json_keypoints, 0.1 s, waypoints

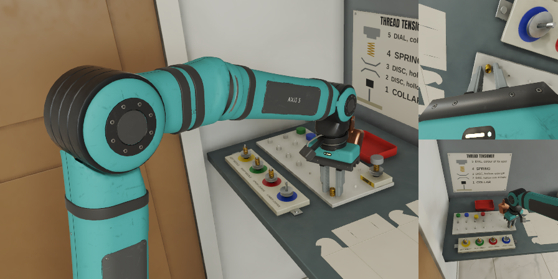R 645 271 30, 0 0 -100, -51 86 0, 23. Camera 163 -444 600, 24 87 -43, 94 -32 -14
{"arm": {"points": [644.5, 271.5, 150.2, 655.6, 253.0, 30.2, 633.6, 289.8, 30.2]}}

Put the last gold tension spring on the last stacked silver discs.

{"arm": {"points": [644.5, 271.0, 150.3, 652.2, 259.2, 30.2, 637.3, 283.9, 30.3]}}
